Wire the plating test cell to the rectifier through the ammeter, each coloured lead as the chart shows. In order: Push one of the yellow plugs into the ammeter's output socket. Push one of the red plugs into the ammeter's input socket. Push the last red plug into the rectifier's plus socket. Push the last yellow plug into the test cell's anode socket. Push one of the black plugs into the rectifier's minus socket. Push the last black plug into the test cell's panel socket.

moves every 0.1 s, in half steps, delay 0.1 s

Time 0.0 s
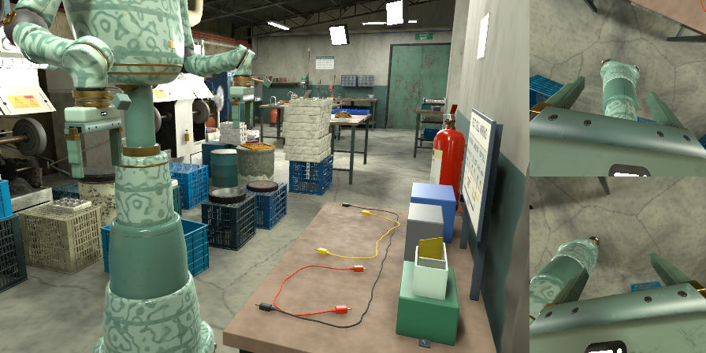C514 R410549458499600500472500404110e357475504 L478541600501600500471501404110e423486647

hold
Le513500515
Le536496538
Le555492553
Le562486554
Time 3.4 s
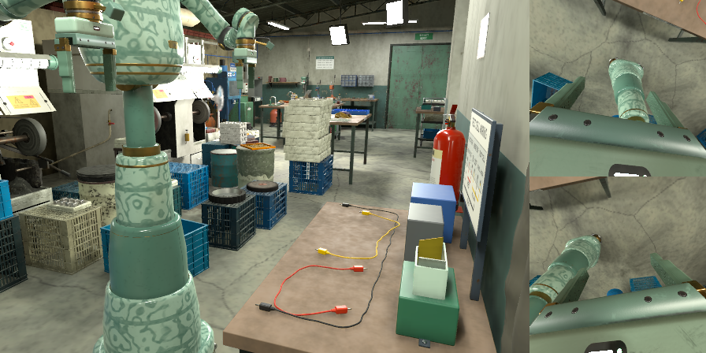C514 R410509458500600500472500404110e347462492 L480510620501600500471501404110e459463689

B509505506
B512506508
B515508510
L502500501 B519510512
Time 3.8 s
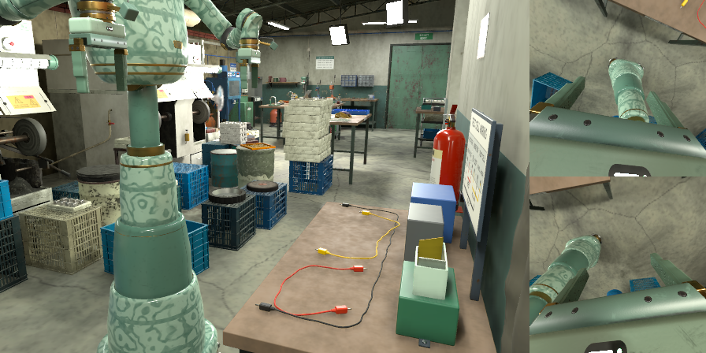C514 R416509459500600500473500404110e352462492 L483510622501600500473501404110e461463691

R500500500 B522512514
B524513516
B526514517
B528516518
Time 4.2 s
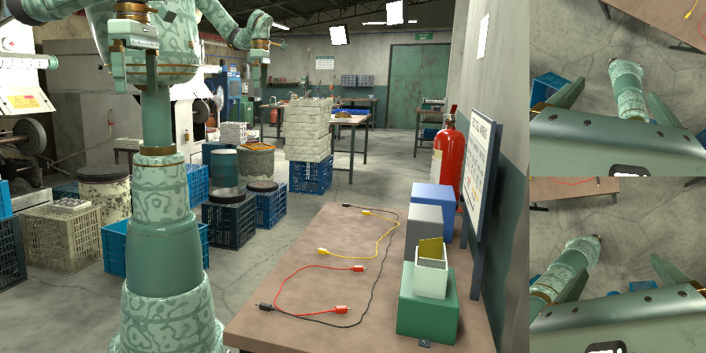C514 R432509462500600500477500403110e367462493 L493510628501600500477501403110e468463696

B531517520
B532518521
B533518522
B533519522
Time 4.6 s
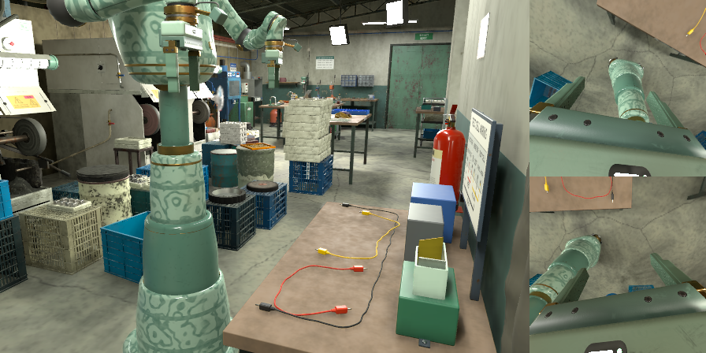C514 R457509469500600500484500401110e388462495 L507510639501600500483501401110e476463704

B534519522
B534519522
B534518522
B533518521
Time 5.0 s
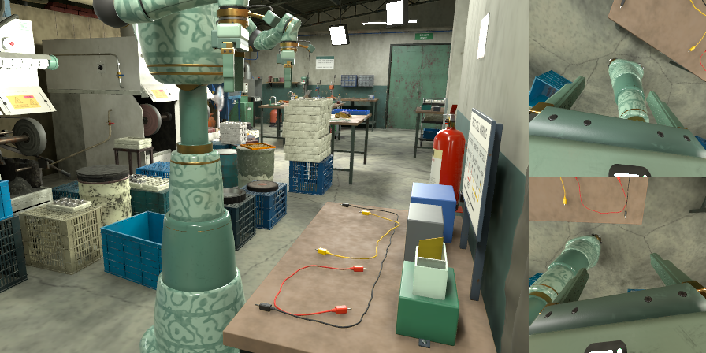C514 R479509477499600500490500401110e411462499 L519510649501600500489501401110e486463713

B531517520
B529516519
B527515518
B526514517
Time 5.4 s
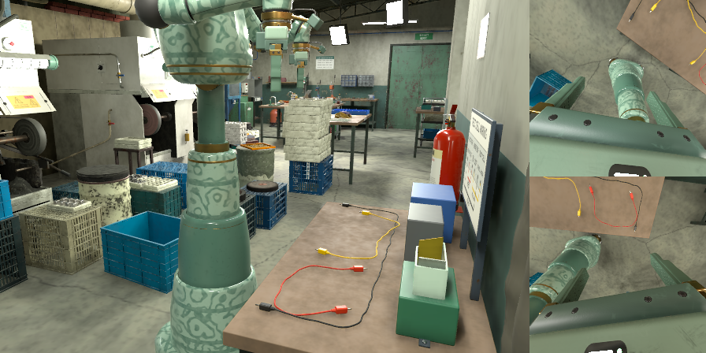C514 R504509487499600500496500400110e432462504 L532510662501600501496501400110e493463722

B523513515
B520511513
B517509511
B514507509
